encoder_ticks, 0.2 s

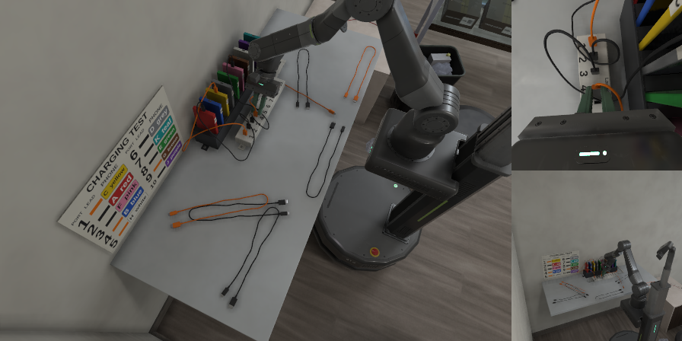R joints -7 50 75 36 57 -105, 603 128 53, -1 49 -87, 100 2 0, 15. Torso joints 485. Base. Camera 289 785 991, 20 -41 -89, -90 -44 0
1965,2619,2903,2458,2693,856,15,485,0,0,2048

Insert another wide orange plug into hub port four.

1965,2618,2903,2457,2694,857,30,485,0,0,2048
